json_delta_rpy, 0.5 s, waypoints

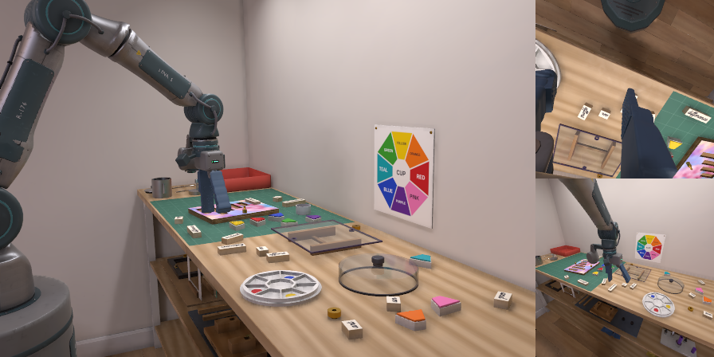R 524 89 140, 0 0 -100, 0 100 0, 90. Base. Camera 82 -1064 414, 46 87 -16, 88 -47 -3

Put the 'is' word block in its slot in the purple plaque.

{"arm": {"position": {"x": 0.0, "y": 0.0, "z": -22.0}}}
